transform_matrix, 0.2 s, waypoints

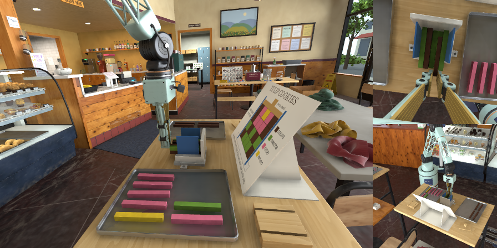R 675 266 73, 0 0 -100, -56 -83 0, 12. Base. Camera 489 -356 367, 38 86 -33, 90 -42 -5
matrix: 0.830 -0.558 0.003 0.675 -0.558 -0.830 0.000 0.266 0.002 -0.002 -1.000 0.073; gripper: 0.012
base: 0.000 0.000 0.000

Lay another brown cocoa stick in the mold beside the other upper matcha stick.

matrix: 0.830 -0.558 0.003 0.675 -0.558 -0.830 -0.001 0.266 0.003 -0.001 -1.000 0.071; gripper: 0.010
